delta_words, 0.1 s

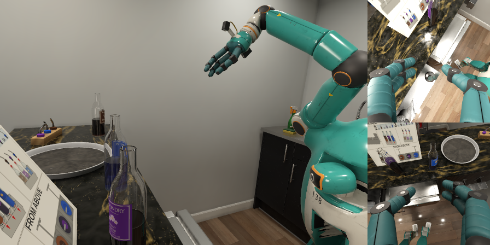R 97 -16 705, -65 73 -21, -30 1 95, 50, tips 0 -34 146, 12 33 147, -12 33 147. L 182 1 144, -38 88 27, 59 1 81, 49, tips 0 33 145, 12 -33 147, -12 -33 147. Base. Camera 1373, 1 22 98, 100 -5 0

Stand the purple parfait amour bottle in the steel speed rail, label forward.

R away 1 tipaway 0 open 1t500500500i500500500m500500500 L up 1 away 1 tipaway 0 open 1t500500500i500501499m500501499 B527476440
